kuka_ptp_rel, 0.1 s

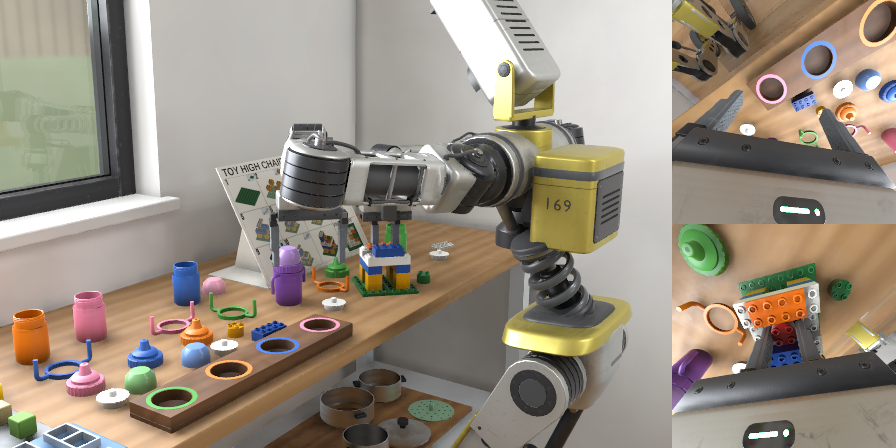R joints 78 31 -83 109 -99 94 121, 391 -80 87, 0 0 -100, -68 -73 0, 32. L joints 125 78 -116 133 -80 91 10, 309 291 169, 1 0 -100, 69 73 0, 107. Torso joints 375. Base. Camera -529 1320 545, 59 -78 -23, -80 -60 0

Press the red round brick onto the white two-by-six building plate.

R: PTP_REL {A1 0.05, A2 -0.16, A3 -0.11, A4 -0.08, A5 -0.08, A6 0.15, A7 0.11}
R: GRIP(42.6)
L: PTP_REL {A1 -0.06, A2 -0.01, A3 -0.04, A4 -0.05, A5 -0.05, A6 -0.06, A7 -0.05}
